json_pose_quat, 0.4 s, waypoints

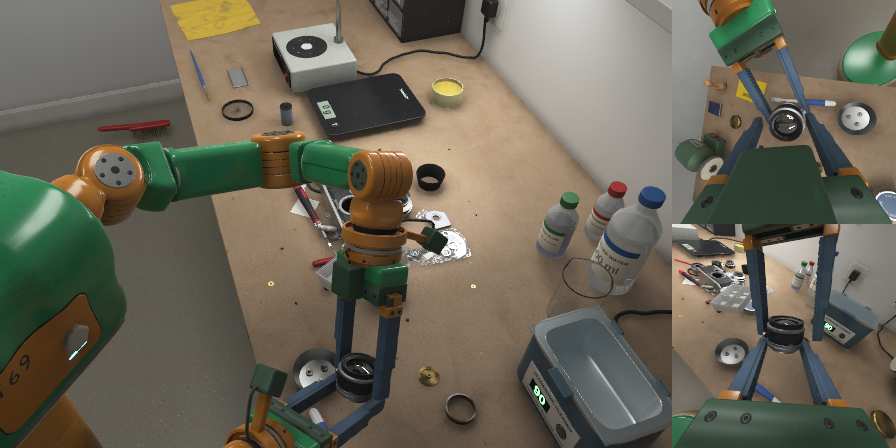R 396 161 138, 23 85 -47, 97 -17 18, 47. L 397 176 164, 18 -53 -83, -82 39 -42, 63. Camera 526 -137 783, -31 60 -74, 89 45 0
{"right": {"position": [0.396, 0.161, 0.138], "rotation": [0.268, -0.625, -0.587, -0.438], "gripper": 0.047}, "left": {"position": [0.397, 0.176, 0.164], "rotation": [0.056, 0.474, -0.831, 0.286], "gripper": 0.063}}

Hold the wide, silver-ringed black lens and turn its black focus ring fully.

{"right": {"position": [0.397, 0.161, 0.138], "rotation": [0.266, -0.625, -0.588, -0.439], "gripper": 0.037}, "left": {"rotation": [0.093, 0.644, -0.715, 0.255]}}
